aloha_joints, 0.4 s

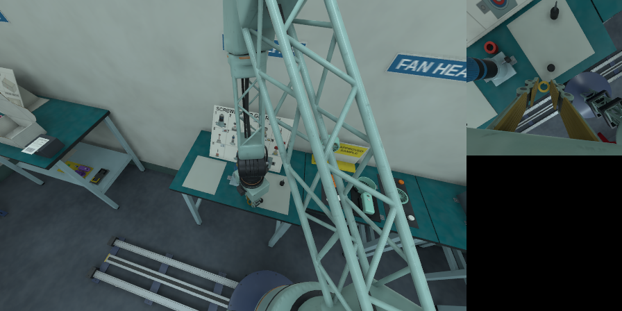R joints -38 50 145 21 -19 58, 422 254 53, 11 -6 -99, -64 -77 -2, 33. Torso joints 225. Camera 51 232 864, 58 18 -79, 29 -96 0
[-0.656, 0.870, 2.529, 0.363, -0.325, 1.006, 0.19, 0.225]

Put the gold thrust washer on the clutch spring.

[-0.619, 0.701, 2.458, 0.278, -0.060, 1.075, 0.16, 0.225]
